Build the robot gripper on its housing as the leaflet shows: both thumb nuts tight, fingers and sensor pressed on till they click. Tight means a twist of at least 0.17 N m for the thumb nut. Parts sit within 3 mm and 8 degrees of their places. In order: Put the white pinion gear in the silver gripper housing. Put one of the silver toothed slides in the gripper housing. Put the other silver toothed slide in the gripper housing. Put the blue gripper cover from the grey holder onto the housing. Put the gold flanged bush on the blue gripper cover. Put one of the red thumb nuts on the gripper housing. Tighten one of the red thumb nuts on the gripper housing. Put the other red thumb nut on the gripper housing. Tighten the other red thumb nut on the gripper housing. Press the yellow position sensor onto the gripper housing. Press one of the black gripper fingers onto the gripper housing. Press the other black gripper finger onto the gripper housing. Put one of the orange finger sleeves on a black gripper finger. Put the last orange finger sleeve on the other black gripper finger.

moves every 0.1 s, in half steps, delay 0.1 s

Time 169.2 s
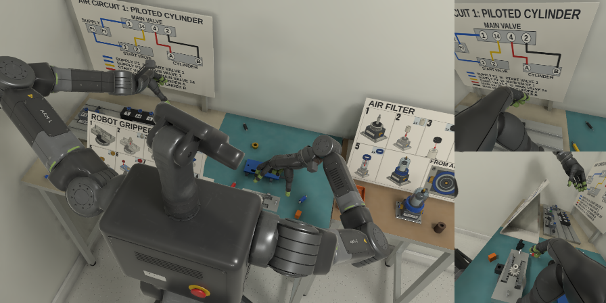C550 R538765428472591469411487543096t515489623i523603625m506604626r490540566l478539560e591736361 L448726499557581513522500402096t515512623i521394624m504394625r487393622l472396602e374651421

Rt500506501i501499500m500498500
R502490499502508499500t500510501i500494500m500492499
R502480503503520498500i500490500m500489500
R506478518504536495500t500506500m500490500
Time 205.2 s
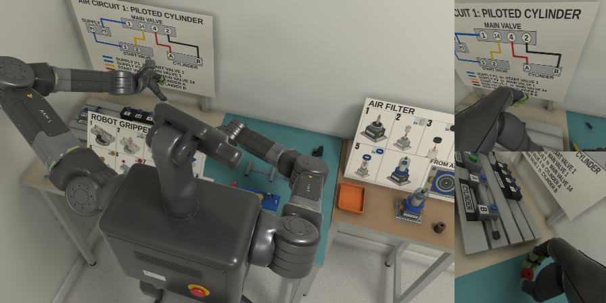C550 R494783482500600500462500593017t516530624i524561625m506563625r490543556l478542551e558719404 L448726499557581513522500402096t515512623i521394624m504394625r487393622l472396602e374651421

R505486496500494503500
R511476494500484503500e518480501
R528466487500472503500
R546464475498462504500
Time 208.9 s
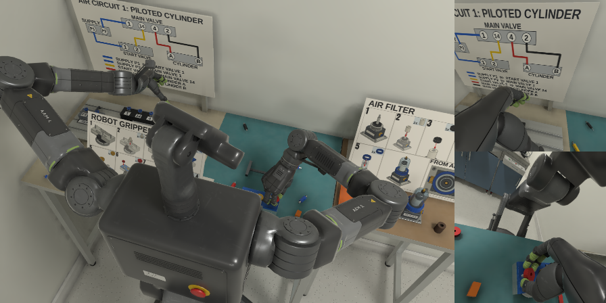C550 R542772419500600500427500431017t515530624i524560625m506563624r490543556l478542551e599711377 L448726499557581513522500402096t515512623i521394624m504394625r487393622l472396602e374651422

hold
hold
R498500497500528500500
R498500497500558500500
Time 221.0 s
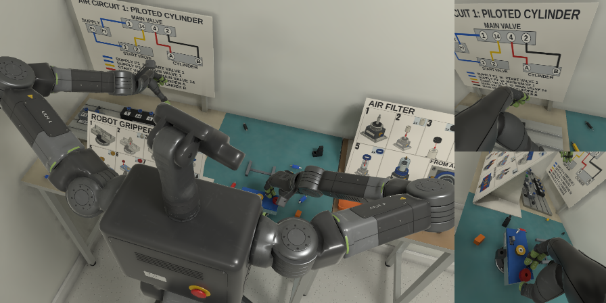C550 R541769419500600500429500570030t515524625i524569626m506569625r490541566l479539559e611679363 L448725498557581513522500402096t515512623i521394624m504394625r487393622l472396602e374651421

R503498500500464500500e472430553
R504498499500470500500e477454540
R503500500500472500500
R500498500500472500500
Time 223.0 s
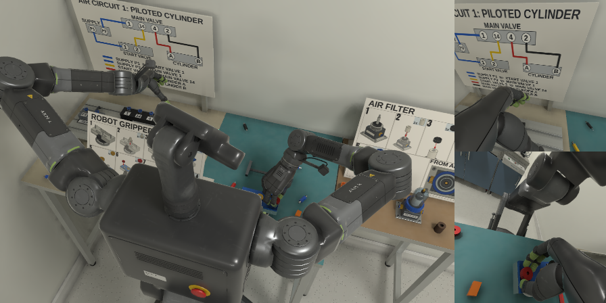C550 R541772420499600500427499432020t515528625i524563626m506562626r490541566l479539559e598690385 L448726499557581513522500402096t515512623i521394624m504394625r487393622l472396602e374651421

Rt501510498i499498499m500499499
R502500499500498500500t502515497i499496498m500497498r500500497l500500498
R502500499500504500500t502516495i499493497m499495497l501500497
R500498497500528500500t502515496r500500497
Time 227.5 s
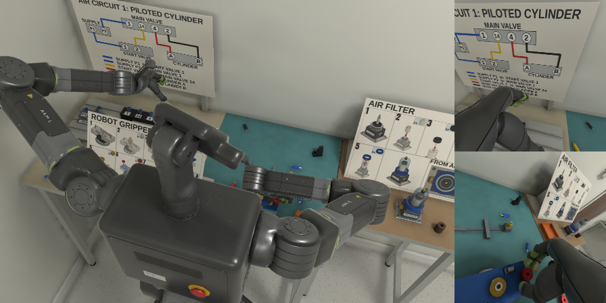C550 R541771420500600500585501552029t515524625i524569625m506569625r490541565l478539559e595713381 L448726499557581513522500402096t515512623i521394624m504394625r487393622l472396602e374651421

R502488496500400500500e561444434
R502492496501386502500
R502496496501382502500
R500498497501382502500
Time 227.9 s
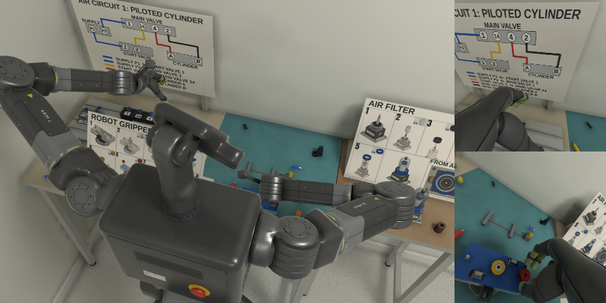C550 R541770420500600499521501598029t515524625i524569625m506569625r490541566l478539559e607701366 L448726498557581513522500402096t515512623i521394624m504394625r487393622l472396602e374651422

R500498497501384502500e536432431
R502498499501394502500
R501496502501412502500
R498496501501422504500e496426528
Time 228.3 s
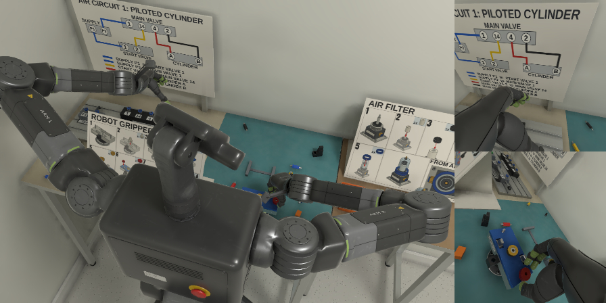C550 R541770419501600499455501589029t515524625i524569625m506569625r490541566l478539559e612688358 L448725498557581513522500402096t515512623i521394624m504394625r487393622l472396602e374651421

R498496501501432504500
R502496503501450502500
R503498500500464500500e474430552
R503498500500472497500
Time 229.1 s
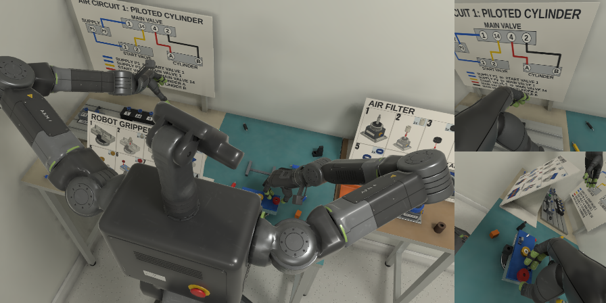C550 R541769420500600500411500546029t515524625i524569625m506569625r490541566l478539559e608675368 L448726499557581513522500402096t515512623i521394624m504394625r487393622l472396602e374651421

R500498497500462500500e509554486 Le500500500
R500498497500436500500
R500500497500412500500
R499500498501394502500
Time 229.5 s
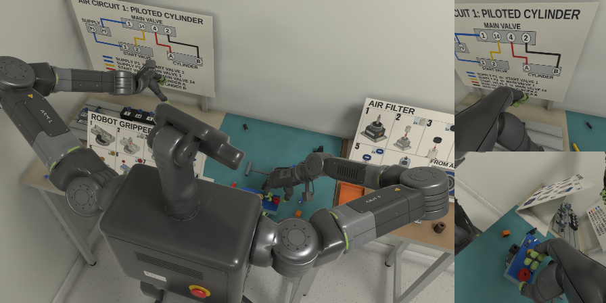C550 R542769420500600500401500512029t515524625i524569625m506569625r490541566l478539559e608685369 L448725498557581513522500402096t515512623i521394624m504394625r487393622l472396602e374651421

R499502498501388502500
R497510500500398500500e454516579
R499516498499420498500e458508567
R500512497499452498500
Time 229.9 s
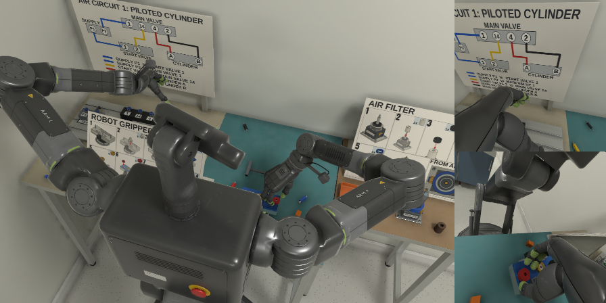C550 R541771420499600500418499443029t515524625i524569625m506569625r490541566l478539559e600690383 L448726499557581513522500402096t515512623i521394624m504394625r487393622l472396602e374651421

R502506496500480500500t500504500i500498500m500498500
Rt500507500i500495500m500495500
Ri500495500
Rt500503500i500495500m500495500
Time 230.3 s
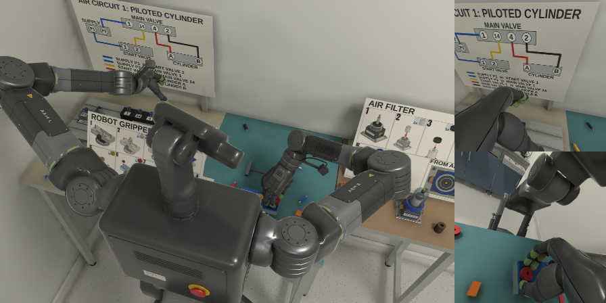C550 R541772420499600500427499431021t515528625i524565625m506565625r490541566l478539559e598690385 L448726498557581513522500402096t515512623i521394624m504394625r487393622l472396602e374651421

Rt500500499i500495500m500495500
Ri500494500m500495500
Rt501506499i499499499m500499499
Rt501512498i499498499m500498499r500500499l501500499
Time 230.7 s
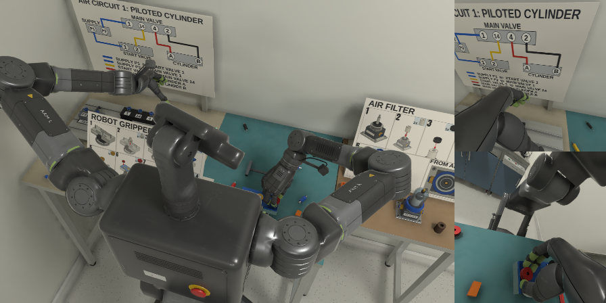C550 R541772419499600500427499432019t514527624i524561626m506561626r490541566l478539559e598690385 L448726499557581513522500402096t515512623i521394624m504394625r487393622l472396602e374651421

Rt502517496i499496498m500496498r500500497l501500497
Ri499494498m500495498
R499498498500502500500i499492498m500493497r500500497l501500497
R499498498500524500500r500500497l501500498
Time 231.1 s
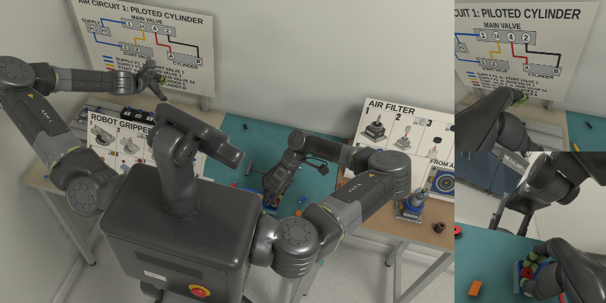C550 R542772420499600500427499432017t515531625i524562625m506562625r490541563l479539557e598690385 L448726499557581513522500402096t515512623i521394624m504394625r487393622l472396602e374651421

R500498497500554500500l500500498
R500498497500584500500r500500497l500500498e539494438
R500498497500604500500
R500498497500608500500r500501497l500501498e539476426
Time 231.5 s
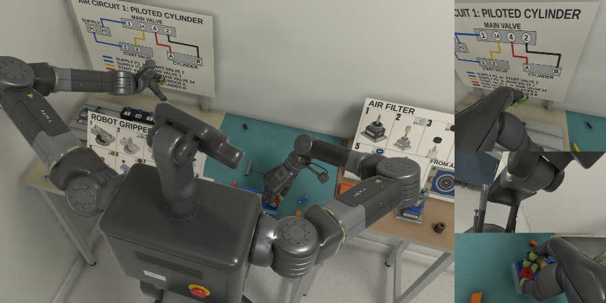C550 R541772420500600499405500468016t515530625i524562626m506562625r490540560l479540554e605689374 L448726499557581513522500402096t515512623i521394624m504394625r487393622l472396602e374651421

R502500499502602499500
R500500500502586499500
R500498500501568502500r500501498l500501499e508464481
R502498499501554502500e504468492
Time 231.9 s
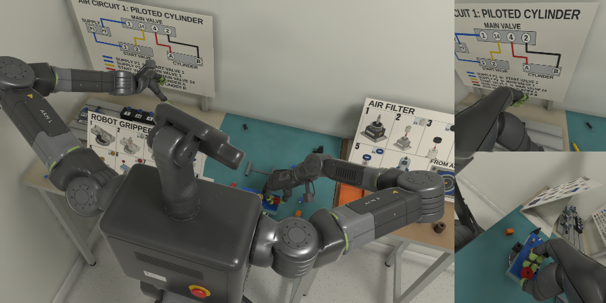C550 R542772420501600500406501534016t515530625i524562626m506562625r490541557l478541552e610683366 L448725498557581513522500402096t515512623i521394624m504394625r487393622l472396602e374651422

R499498498500548500500e504486489 Le500500500
R498498497500546500500e508518474
R498500497498550501500e512556456
R499502498498562501500e511586442
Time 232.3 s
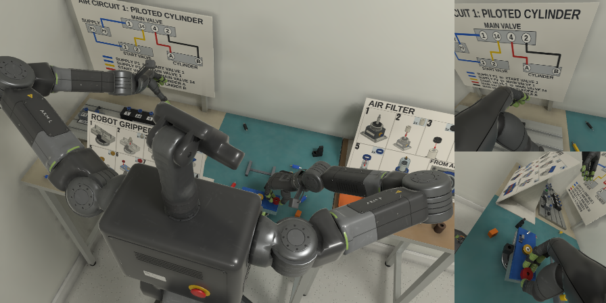C550 R541772419499600500425500566016t513529625i524560625m507561625r490542556l478541552e612685360 L448726499557581513522500402096t515512623i521394624m504394625r487393622l472396602e374651421

R502502499499574498500
R502500499499582498500t505516496i499495498m500494498r499501500l500501499
R502500499499592498500
R500498500502604499500
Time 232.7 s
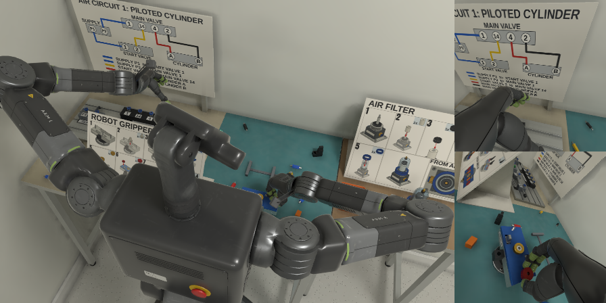C550 R541772420499600499464501593016t514530625i524561625m506562625r490543556l478542551e612700354 L448725498557581513522500402096t515512623i521394624m504394625r487393622l472396602e374651422

R500498500502614499500e465572556
R500498500500618500500
R500498500499620498500
R500498500498616497500e424578582
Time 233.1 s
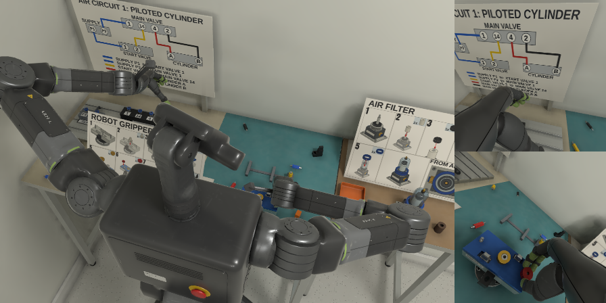C550 R542772419498600500541500591016t514530625i524562625m507562626r490543556l478542551e602716366 L448725498557581513522500402096t515512623i521394624m504394625r487393622l472396602e374651421

R500498500498600497500e430558570
R500498500499580498500e451506574
R500498500499546498500e477476560
R502498499
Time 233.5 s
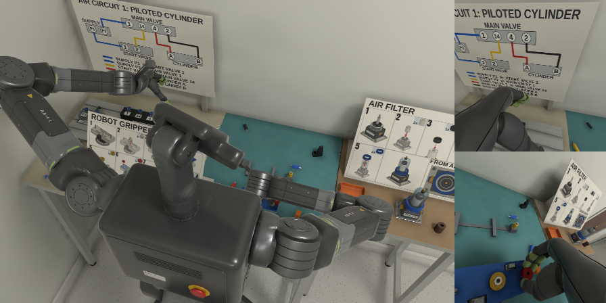C550 R541772420499600501587500549016t514530625i524561625m507562626r490543556l478542551e592720379 L448726498557581513522500402096t515512623i521394624m504394625r487393622l472396602e374651421

Rt505515496i498494498m499493497
R502498499497502500500
hold
hold
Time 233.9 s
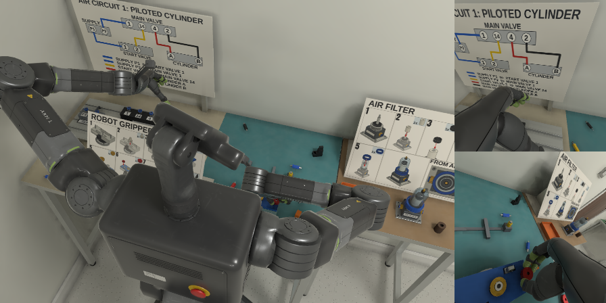C550 R541772420499600500589500545016t515530625i524562625m506562625r490543556l478542551e592719380 L448725498557581513522500402096t515512623i521394624m504394625r487393622l472396602e374651421

Rt502508498i499496499m500497499
Rt500501500i500499500m500499500e500488507
Rt500499500i500501500m500501500
Rt500499500i500502500m500502500
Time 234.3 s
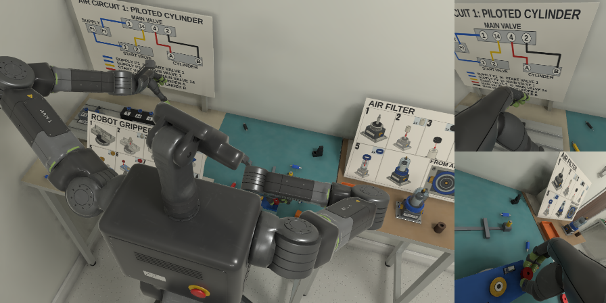C550 R542772420500600500589500545019t515528625i524563626m505562626r490543556l478542551e592718381 L448725498557581513522500402096t515512623i521394624m504394625r487393622l472396602e374651422

Rt500499500i500502500m500503500
Rt500498500i500503500m500503500
Rt501495500i500505500m500505500r500499502l500499501
Rt501496500r500499504l501497503
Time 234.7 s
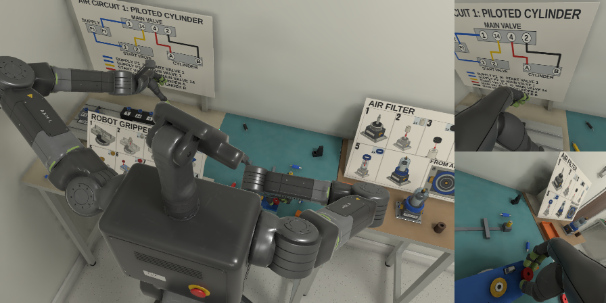C550 R541772420500600500589500545025t515526625i524566626m506566626r490543556l478542551e592718381 L448726499557581513522500402096t515512623i521394624m504394625r487393622l472396602e374651422

Rt500498499m501503500l501498506
Rt500500499r500499506l501499504
Rl500500502
Rt500501500r500499504l500500502
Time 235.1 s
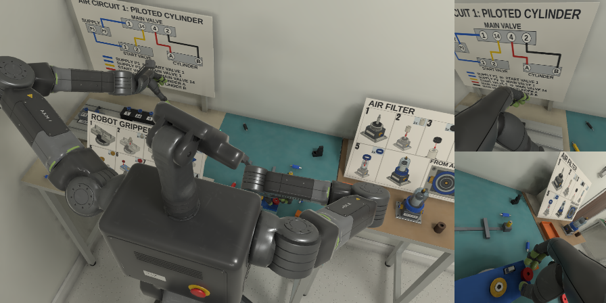C550 R541772420500600500589500545030t515524624i524569626m506569626r490541563l478540556e592718381 L448726499557581513522500402096t515512623i521394624m504394625r487393622l472396602e374651422

Rr500499503
R500494497r500500502e502486509
R502490499500486500500r500500501l501500502e509474506
R502486499502460499500e526462491
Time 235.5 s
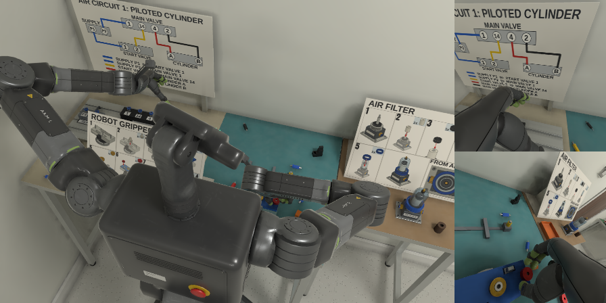C550 R541772420500600500588500548029t515525624i524569626m506569626r490540566l478540558e593715382 L448726499557581513522500402096t515512623i521394624m504394625r487393622l472396602e374651421

R502486499500432500500e544452469
R502488496501406502500l500499501e560444440
R502492496501388502500e568440414
R502494496501382502500
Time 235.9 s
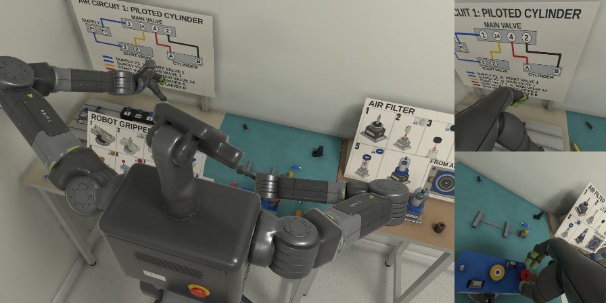C550 R541770420500600499535501594029t515525624i524569626m507569626r490540566l478539560e604705372 L448726499557581513522500402096t515512623i521394624m504394625r487393622l472396602e374651422

R500496497500382500500
R500498497501384502500e537436425
R500498497501390502500
R500496500502406503500
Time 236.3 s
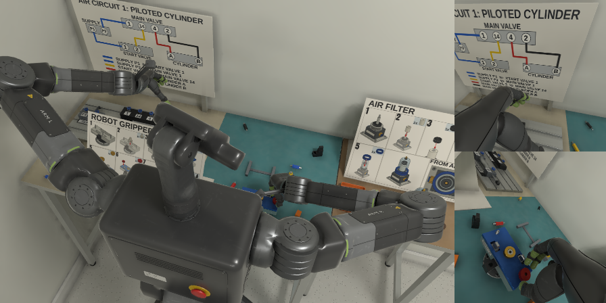C550 R541770419501600499466501594029t515525624i524569626m507569626r490540566l478539560e612692358 L448725498557581513522500402096t515512623i521394624m504394625r487393622l472396602e374651422

R498496501501420504500e498428521
R498496501500428503500
R502496503501446502500
R504496502500462500500e476426551
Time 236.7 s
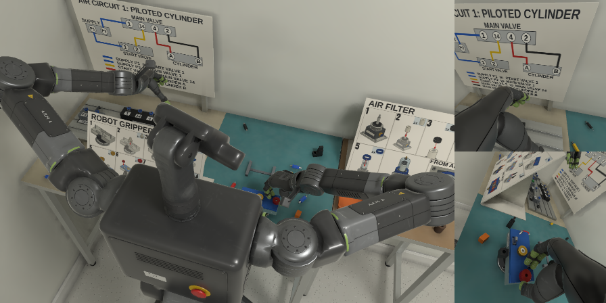C550 R541769419500600500425500566029t515525624i524569626m507569626r490540566l478539560e610676365 L448725499557581513522500402096t515512623i521394624m504394625r487393622l472396602e374651421

R503498500500470500500e479454538
R503498500502472499500e490486517
R502500499500472500500
R499498496500470500500
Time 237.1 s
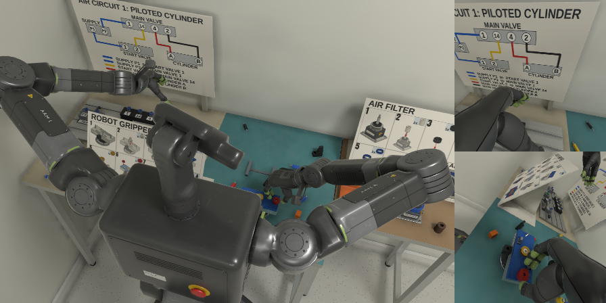C550 R541769420500600500413500549029t515525624i524569626m507569626r490540566l478539560e608672369 L448726499557581513522500402096t515512623i521394624m504394625r487393622l472396602e374651421

R499498496500470500500
R500498497500460500500e508554487 Le500498500
R502500499500436500500
R500500497500410500500
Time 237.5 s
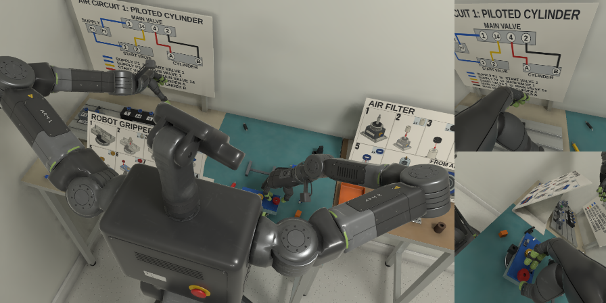C550 R542770419501600500402501520029t515525624i524569626m507569626r490540566l478539560e609683367 L448725498557581513522500402096t515512623i521394624m504394625r487393622l472396602e374650421

R497500500501394502500
R497502500500388500500
R499510498500398500500e454514579
R500514497500418500500
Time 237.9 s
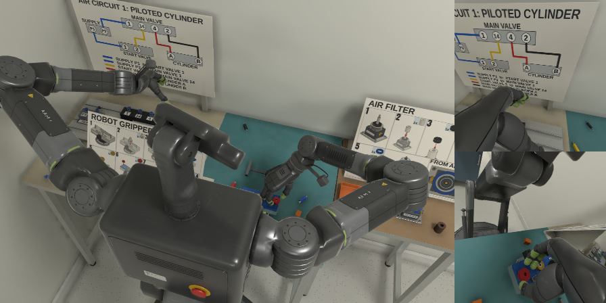C550 R541771420499600500414500448029t515525624i524569626m507569626r490540566l478539560e602689380 L448726499557581513522500402096t515512623i521394624m504394625r487393622l472396602e374651422

R500512497500452500500
R502506496t500502500i500497500m500497500
R503502498t500505500i500494500m500494500
Rt500505500
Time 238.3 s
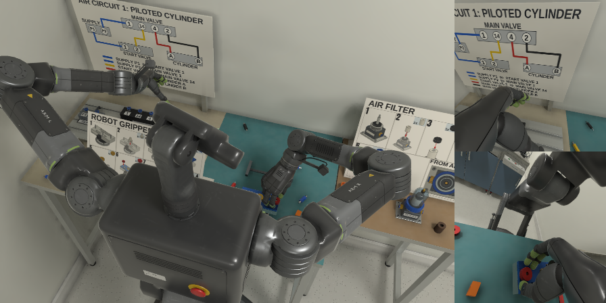C550 R541772420499600500427499432024t515527624i524566626m507566626r490540566l478539560e598690385 L448726499557581513522500402096t515512623i521394624m504394625r487393622l472396602e374651421

Rt500505500i500494500m500494500
Rt500499500i500494500m500494500
Rt500502499i500498499m500498499
Rt501508498i499497499m500497498r500500499l501501499
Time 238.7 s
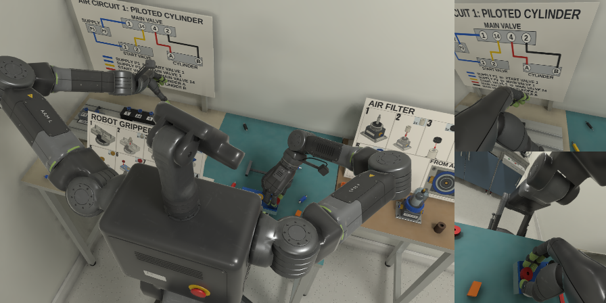C550 R541772419499600500427499432020t515527625i524562626m507562626r490540566l478539560e598690385 L448726499557581513522500402096t515512623i521394624m504394625r487393622l472396602e374651421

Rt501514496i499496498m499496497r500500497l501500497
R502498499500502500500t501515496i499494498m499494497l501500497
R499498498500524500500m499493497r500500497l501500497
R499498498500554500500i499493498r500500497l501501497
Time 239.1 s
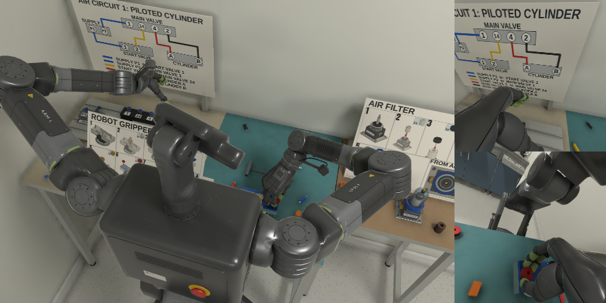C550 R541773420500600500423500436017t515530624i524562625m506562625r490540563l479539557e599690384 L448726499557581513522500402096t515512623i521394624m504394625r487393622l472396602e374651421

R500498497500584500500m500494498e539492438
R500498497502604499500r500500497l500500498
R500498497502606499500l500500498e539476426
R502498499500600500500r500501497l500500498
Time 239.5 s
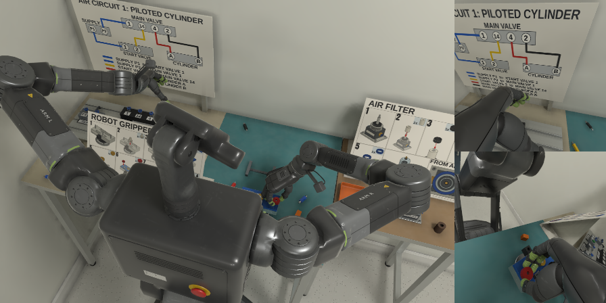C550 R542773420501600500400501497016t514530624i524562625m506562625r490540559l479540554e607688371 L448725498557581513522500402096t515512623i521394624m504394625r487393622l472396602e374651422

R500498500501588502500
R500498500501568502500r500501498l500501498e508464481
R500498500501552502500e502466493
R499498498500546500500e503486490 Le500502500
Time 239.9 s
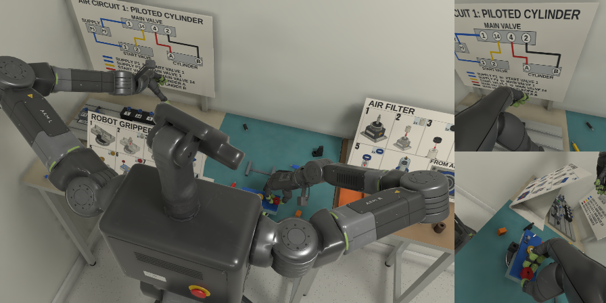C550 R542773420500600500412500547016t514530624i524561625m506562625r490541557l478541551e610681365 L448725498557581513522500402096t515512623i521394624m504394625r487393622l472396602e374650422

R499498498500546500500t503513497r500501499l500501499e508518474
R499500498498550501500e514552455
R499500498497562500500t506514496r499502499l500501500e512582443
R502502499499574498500
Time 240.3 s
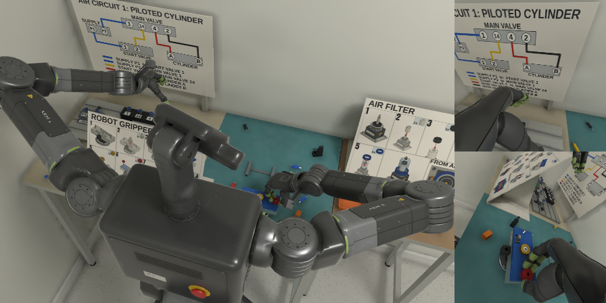C550 R541773420500600499439500579016t513530624i524560625m506562625r490543556l478542551e612690358 L448725499557581513522500402096t515512623i521394624m504394625r487393622l472396602e374651421

R502500499499582498500
R502498499499592498500
R500500500500604500500
R500500500502614499500
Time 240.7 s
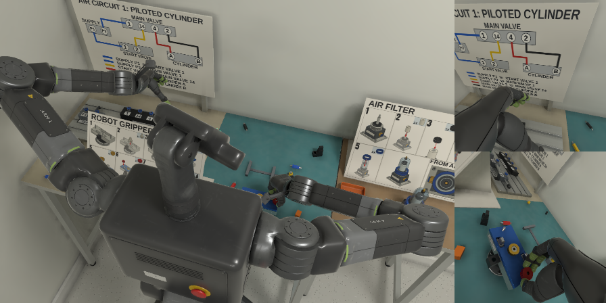C550 R542772420499600500500500600016t515530624i524561625m506562625r490543556l478542551e610704356 L448725498557581513522500402096t515512623i521394624m504394625r487393622l472396602e374651421

R500498500500618497500e449576578
R500498500499620498500
R500498500499616498500
R500498500499600498500e432560569
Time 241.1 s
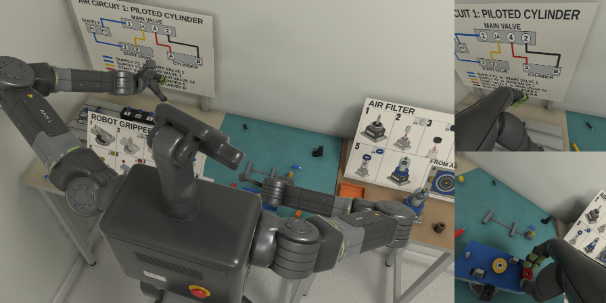C550 R542772420498600501573501569016t515530624i524561625m506561625r490543556l478542551e599720369 L448726498557581513522500402096t515512623i521394624m504394625r487393622l472396602e374651422

R499498498498580497500e452504579
R500498500498548497500e475474564
hold
R502498499497504500500
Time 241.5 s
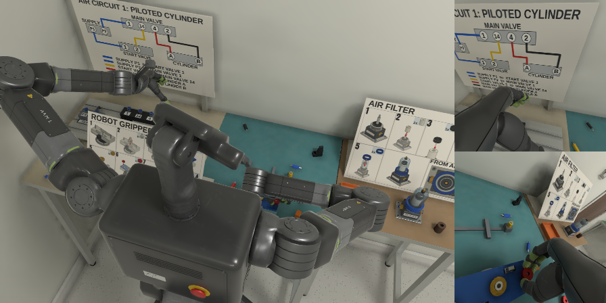C550 R541772420500600501589500546016t515530624i524561625m506562625r490543556l478542551e592719380 L448726499557581513522500402096t515512623i521394624m504394625r487393622l472396602e374651422

hold
hold
Rt502507498i499496499m500497499
Rt500501500i500499500m500499500e499490508
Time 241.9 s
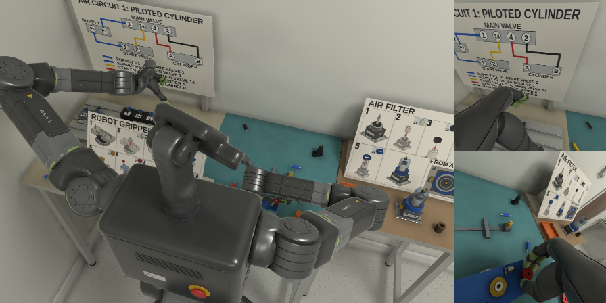C550 R542772420500600500589500545017t515530624i524561625m506562625r490543556l478542551e592719380 L448726498557581513522500402096t515512623i521394624m504394625r487393622l472396602e374651422

Rt500499500i500501500m500501500
Rt500499500i500502500m500502500
Rt500499500i500503500m500503500
R500498497t500498500i500503500m500503500
Rt501496500i500505500m500505500r500499502l500499501
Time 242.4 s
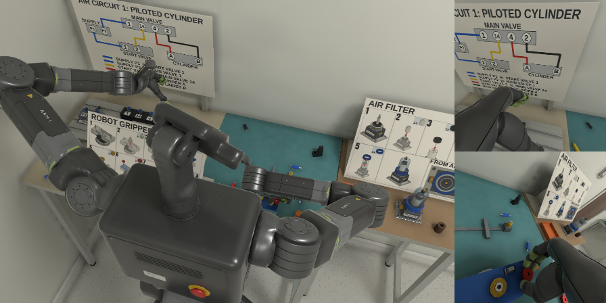C550 R541772420500600500589500545023t514527624i524564625m506565626r490543556l478542551e592718381 L448726499557581513522500402096t515512623i521394624m504394625r487393622l472396602e374651422

Rt501497500r500498506l501498505
Rt501499500r500499504l500499503
Rr501497504l501499505
Rr501498504l501499504e501492504
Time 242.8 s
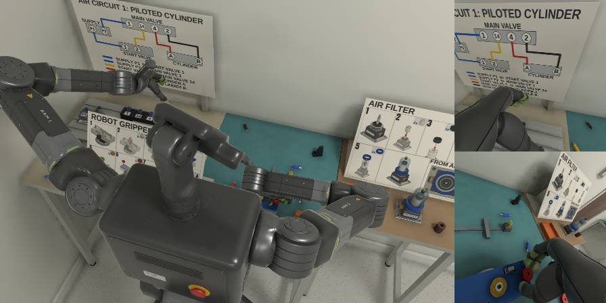C550 R541772420500600500589500546029t515524624i524568625m506569626r490541561l478540555e592718381 L448726499557581513522500402096t515512623i521394624m504394625r487393622l472396602e374651422

R502496499
R502490499500488500500r500500502l500500502e511476504
R500486497500462500500r499501501e526464491
R502486499500432500500r499501501l500500501e541452472
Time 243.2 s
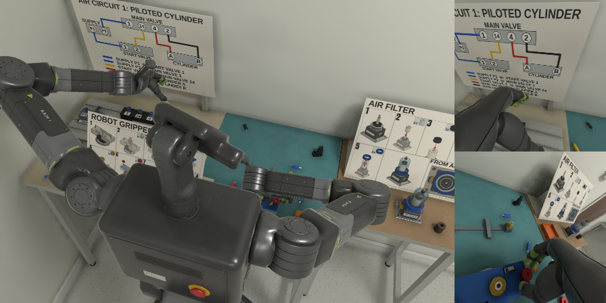C550 R541771420500600500583500555029t515525624i524568625m506569626r490539565l479539559e594713381 L448726499557581513522500402096t515512623i521394624m504394625r487393622l472396602e374651422

R503488498501404502500r500501501
R502490496501388502500r500500501
R502492496501382502500r500500501
R500496497501382502500
